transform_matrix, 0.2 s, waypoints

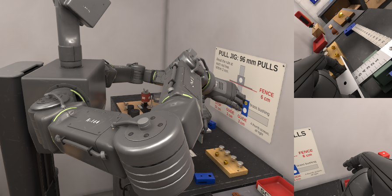R 492 -37 325, 20 72 -66, 97 -25 3, 81, tips 13 -10 103, 18 89 104, 3 90 105, -11 90 102, -24 88 86. L 509 288 67, -1 1 -100, -31 95 1, 38, tips 13 -15 104, 20 -65 105, 6 -66 105, -8 -35 47, -18 -35 42. Base. Camera 274 -731 561, 0 95 -33, 100 0 2
right matrix: 0.142 0.969 0.203 0.492 0.648 -0.245 0.721 -0.037 0.748 0.029 -0.663 0.325; gripper: 0.081; thumb: 0.013 -0.010 0.103; index: 0.018 0.089 0.104; middle: 0.003 0.090 0.105; ring: -0.011 0.090 0.102; little: -0.024 0.088 0.086
left matrix: -0.949 -0.314 -0.010 0.509 -0.314 0.949 0.006 0.288 0.008 0.009 -1.000 0.067; gripper: 0.038; thumb: 0.013 -0.015 0.104; index: 0.020 -0.065 0.105; middle: 0.006 -0.066 0.105; ring: -0.008 -0.035 0.047; little: -0.018 -0.035 0.042
base: 0.000 0.000 0.000

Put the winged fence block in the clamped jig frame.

right matrix: 0.141 0.969 0.203 0.493 0.648 -0.246 0.721 -0.037 0.748 0.030 -0.662 0.325
left matrix: -0.950 -0.313 -0.011 0.507 -0.313 0.950 0.010 0.287 0.007 0.013 -1.000 0.067; gripper: 0.025; thumb: 0.013 -0.014 0.104; index: 0.020 -0.064 0.105; middle: 0.006 -0.065 0.105; little: -0.018 -0.034 0.043
